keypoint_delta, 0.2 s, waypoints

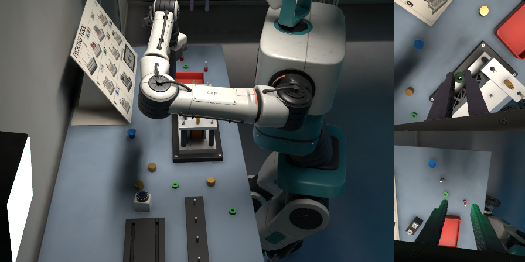R 21 749 1541, 0 100 0, 100 0 -3, 42. L -74 829 1150, 0 100 0, 59 1 81, 19. Base. Camera 981, 1 65 76, 100 -2 0

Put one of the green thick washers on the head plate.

R500500500501500500501500500 L526485536489499485511499515 B500500500
